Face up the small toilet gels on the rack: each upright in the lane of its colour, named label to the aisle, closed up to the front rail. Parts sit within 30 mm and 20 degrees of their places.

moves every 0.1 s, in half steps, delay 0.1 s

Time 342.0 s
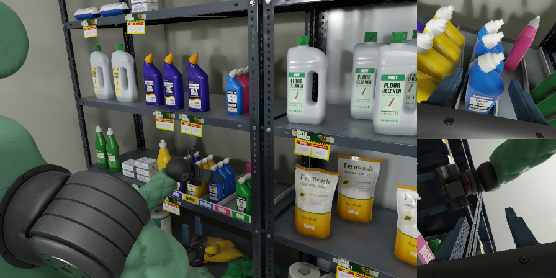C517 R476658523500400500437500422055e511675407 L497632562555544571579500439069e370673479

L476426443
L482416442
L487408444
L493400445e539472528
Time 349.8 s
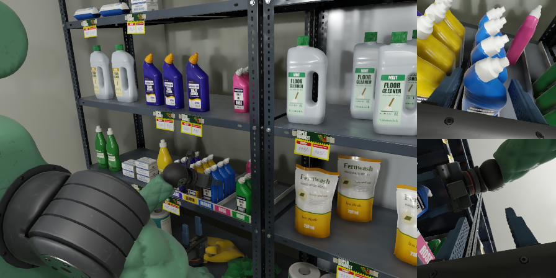C517 R476658523500400500437500422055e511675407 L497637561556544570578500437069e367676476

hold
hold
hold
R507496492 L486492485499498503500
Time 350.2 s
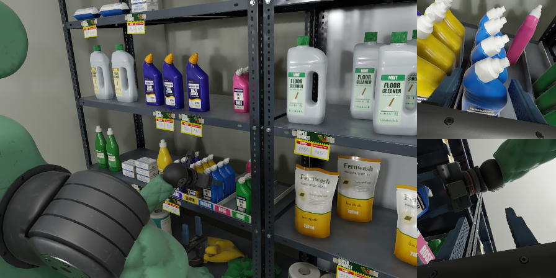C517 R476658523500400500437500422055e511675407 L497637561556544570578500437069e367676476

R519496484 L474484471497496504500
R532498475 L468478460496496504500
R539498471 L473476455492496506500
R536498473 L487476453490498507500e515496503
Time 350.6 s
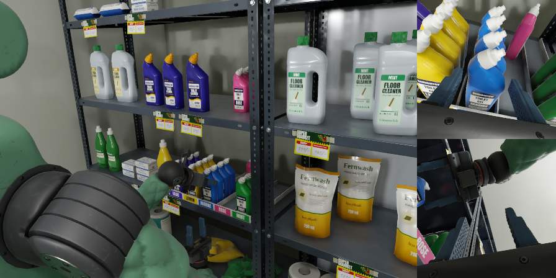C517 R481658519500400500437500422055e514675404 L492634555553547570579501439069e366677475

R524496481 L510476453490500507493e530490507
R512498489 L533478459488502508500
L548480471488504508500
R497496499 L561484492490506507500
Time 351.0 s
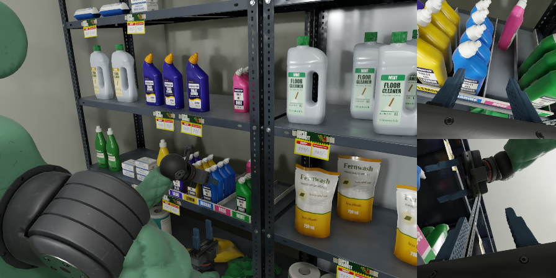C517 R486658516500400500437500422055e518675399 L496630546551556566579500439062e372675475

L568490510490506507500
L572496531490506507500
L572504549490506507500
L569510561490506507500
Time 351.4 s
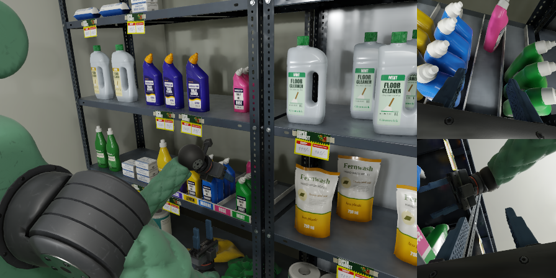C517 R486658516500400500437500422055e518675399 L511629550550563559576500435062e385668479

L563514567492504506500
L557514568494504505500
L549516561496502504500
L535514547497500504500
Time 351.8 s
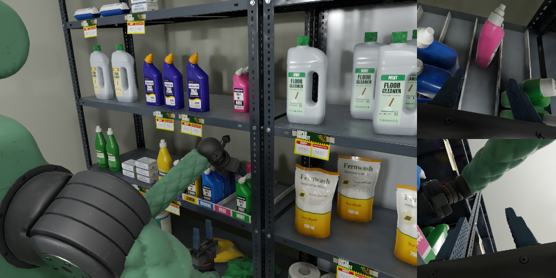C517 R486658516500400500437500422055e518675399 L525633564549569554574500433062e397658486

L525510532496500502500
L513504516498500501500
hold
hold
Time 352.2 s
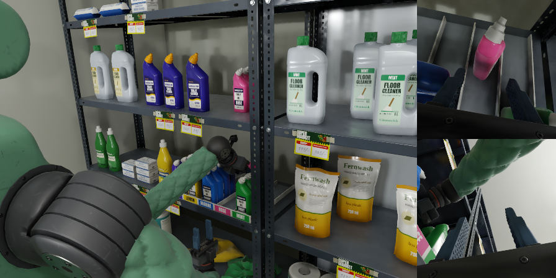C517 R486658516500400500437500422055e518675399 L530636570547571553574500433062e403652489

hold
L508498516503500496500
L524500535504502496500
L538502548506502495500e525464519
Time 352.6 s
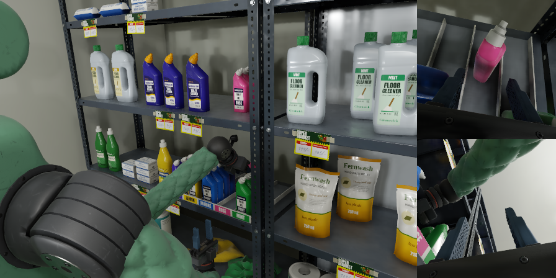C517 R486657516500400500437500422055e518675399 L531636572548569554574500433062e403652489

L545506549507500492500e529462517
L543508545509498491500
L532508533508498494500
L515502517504500496500
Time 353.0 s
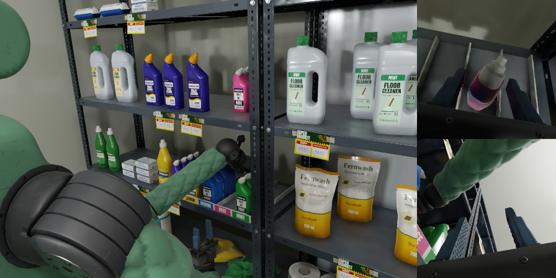C517 R486658516500400500437500422055e518675399 L541638582551564557574500433062e408645492

L503496505
hold
L497496499500500500460
L497498499500500500460
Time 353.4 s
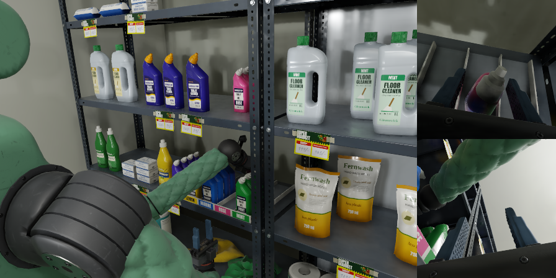C517 R486657516500400500437500422055e518675399 L542638584552563558574500433062e410644492

L499496498500500500460
L496496497500500500490
L496496497502500499490
L497494499502500499490
